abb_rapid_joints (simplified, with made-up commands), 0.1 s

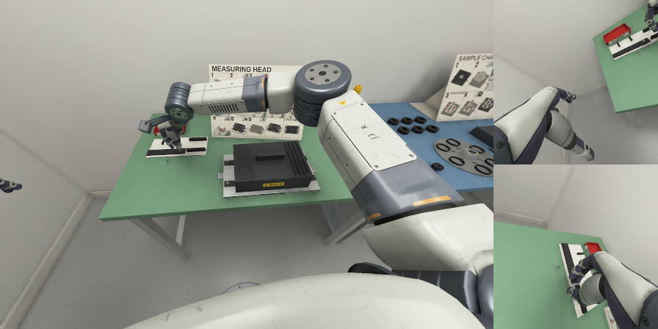R joints 99 4 -104 74 81 -48 38, 615 133 100, -1 0 -100, 77 63 0, 14, tips 15 33 125, 24 61 125, 7 62 125, -10 40 66, -21 39 59. L joints 127 105 -104 129 75 -83 35, 395 454 187, 0 0 -100, -98 -21 0, 96, tips 15 12 123, 23 -106 124, 7 -106 126, -10 -41 66, -22 -39 59. Torso joints 619. Base. Head -13 49. Camera 126 -17 507, 64 -15 -76, -23 -97 0
T_ROB_R: MoveAbsJ [99.2,4.2,-104.3,74.1,81.0,-48.2,38.4], v10, fine, tool0;
T_ROB_R: g_MoveTo 13.7;
T_ROB_R: Set_thumb [15.3,32.6,124.9];
T_ROB_R: Set_index [23.5,61.0,125.3];
T_ROB_R: Set_middle [6.5,61.5,125.4];
T_ROB_R: Set_ring [-9.7,40.2,66.5];
T_ROB_R: Set_little [-21.4,38.9,59.4];
T_ROB_L: MoveAbsJ [127.4,104.9,-103.8,128.6,75.1,-83.3,34.8], v10, fine, tool0;
T_ROB_L: g_MoveTo 96.0;
T_ROB_L: Set_thumb [14.8,12.1,123.0];
T_ROB_L: Set_index [23.4,-106.2,124.1];
T_ROB_L: Set_middle [6.7,-106.1,125.6];
T_ROB_L: Set_ring [-9.6,-40.7,66.2];
T_ROB_L: Set_little [-21.6,-39.2,59.3];
Set_torso [618.9];
Set_base [0.0,0.0,0.0];
Set_head [-13.1,49.1];

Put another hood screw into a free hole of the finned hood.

T_ROB_R: MoveAbsJ [93.1,-3.6,-99.7,61.0,81.2,-48.7,28.1], v600, fine, tool0;
T_ROB_R: Set_thumb [15.4,32.6,124.9];
T_ROB_R: Set_index [23.5,61.5,125.3];
T_ROB_R: Set_middle [6.5,61.6,125.7];
T_ROB_R: Set_ring [-9.8,40.2,66.6];
T_ROB_R: Set_little [-21.3,38.8,59.4];
T_ROB_L: MoveAbsJ [127.1,105.0,-104.1,128.8,74.6,-82.9,34.8], v20, fine, tool0;
T_ROB_L: Set_thumb [14.9,12.2,123.2];
T_ROB_L: Set_index [23.4,-106.1,124.2];
T_ROB_L: Set_middle [6.7,-106.3,125.6];
T_ROB_L: Set_ring [-9.6,-40.7,66.3];
T_ROB_L: Set_little [-21.5,-39.2,59.3];
Set_torso [622.6];
